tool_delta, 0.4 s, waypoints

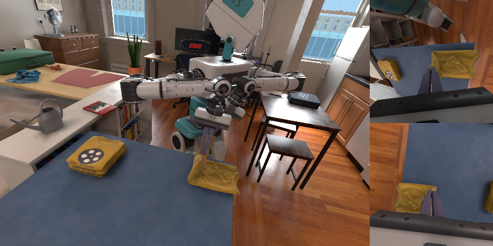R 112 454 557, -12 98 -16, -97 -8 24, 5. L 165 458 698, -43 89 -13, 89 40 -23, 4. Base. Camera 1442, 4 51 86, 100 -9 0

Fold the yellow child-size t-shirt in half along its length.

R498460511476499496499 L502553501516497496499
